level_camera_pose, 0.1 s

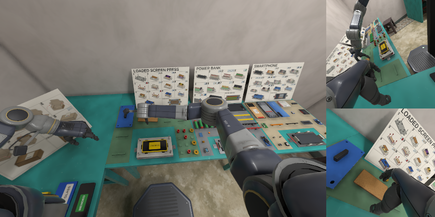R -102 602 444, 1 100 1, 0 -1 100, 80, tips 15 -1 124, 23 94 126, 6 94 125, -10 40 66, -21 39 59. L -366 497 223, 1 100 1, -97 1 -25, 51, tips 15 -2 124, 15 -92 126, 6 -44 74, -10 -40 66, -21 -39 59. Base. Camera 666, 0 76 65, 100 0 0
R474650361501600501500499600080t500500500i500500500m500500500r500500500l500500500 L409624306501600501403501475051t500500500i500500500m500500500r500500500l500500500 B500500500

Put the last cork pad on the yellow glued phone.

R473653367500600502501498600080 Lt500501500l499500499
